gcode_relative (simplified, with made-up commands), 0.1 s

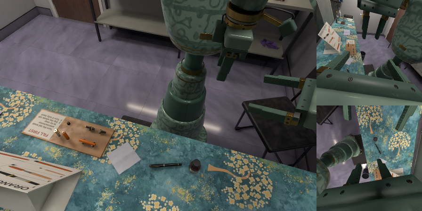R 443 -8 1250, 1 -1 -100, 98 -19 1, 46. L 499 85 1229, -53 -79 -32, -83 56 -1, 110. Base. Camera 813 -162 1563, -62 0 -79, -4 100 3

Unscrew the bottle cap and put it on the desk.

T1 G91 G1 X0.1 Y0.1 Z-8.4
T2 G91 G1 X-0.5 Y0.2 Z-9.5
